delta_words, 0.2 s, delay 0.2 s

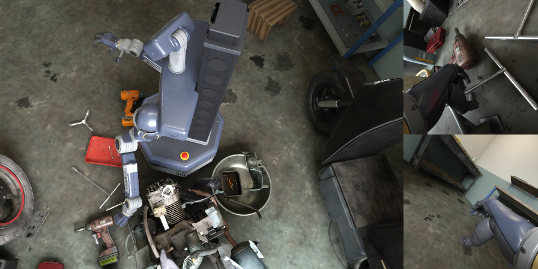R -408 1221 980, -51 83 23, -75 -56 34, 70, tips 14 5 125, 21 90 126, 4 90 125, -12 90 121, -27 90 109. L -252 1605 111, 21 97 -12, 89 -14 43, 14, tips 17 -27 107, 18 -67 108, 6 -43 74, -10 -41 64, -21 -40 58. Base. Camera 1641, 10 92 37, 99 -11 0

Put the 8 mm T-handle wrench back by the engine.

R right 0 open 1t500499500i500500500r500500500l500502500 L left 9 up 20 away 8 tipnear 1 ccw 7 tipleft 1 open 1t500500500i500500500m500500500r500501501l500500501
